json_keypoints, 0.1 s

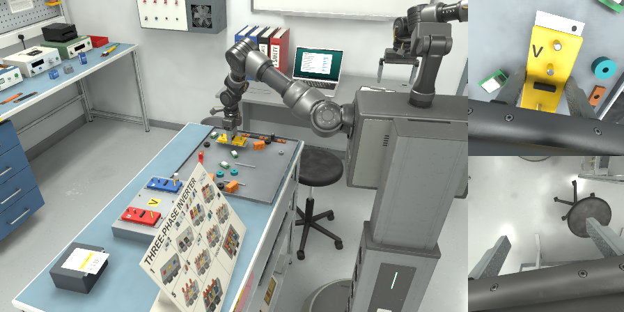R 458 -2 347, 0 0 -100, 0 100 0, 110. L 405 660 46, 0 0 -100, 99 -15 0, 56. Base. Camera -1039 315 928, 81 19 -55, 21 -98 -3
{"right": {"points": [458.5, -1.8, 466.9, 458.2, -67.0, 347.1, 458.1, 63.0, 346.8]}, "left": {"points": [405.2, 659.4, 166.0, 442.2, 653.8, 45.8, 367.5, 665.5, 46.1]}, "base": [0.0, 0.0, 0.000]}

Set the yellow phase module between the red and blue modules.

{"right": {"points": [456.8, -3.1, 467.6, 456.7, -68.3, 347.6, 456.8, 61.7, 347.5]}, "left": {"points": [355.6, 676.6, 191.2, 387.6, 672.0, 71.1, 322.6, 681.8, 71.4]}, "base": [0.1, 0.0, 0.000]}
